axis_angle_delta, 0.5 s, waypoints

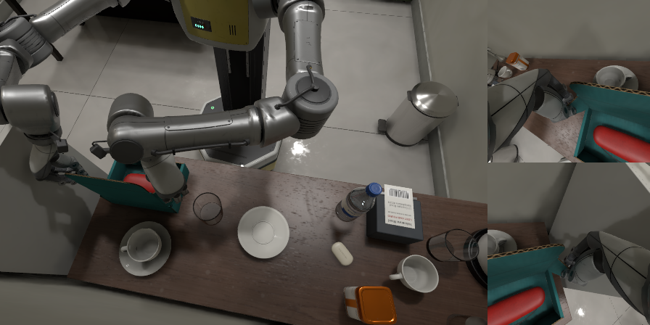R 690 -188 170, -15 21 -97, 76 -61 -24, 0, tips 17 42 134, 25 56 135, 6 56 135, -12 54 131. L 661 52 170, -9 -22 -97, -59 -77 23, 0, tips 17 -43 134, 24 -57 135, 7 -57 135, -11 -56 131. Base. Camera 808 317 801, -39 -15 -91, -29 96 -3

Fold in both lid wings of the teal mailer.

right position: -1.2 1.5 0.0; rotation: 0.23 0.03 -0.97 28.0; thumb: 0.1 1.9 -0.7; index: -0.2 -1.0 -0.4; middle: 0.0 -0.4 -0.2; ring: 0.1 -0.2 -0.1
left position: -0.9 -1.8 0.0; rotation: -0.23 -0.05 0.97 28.5; thumb: 0.2 -1.9 -0.7; index: -0.2 0.9 -0.4; middle: 0.0 0.4 -0.2; ring: 0.0 0.2 -0.1
base: 0.0 0.0 0.0
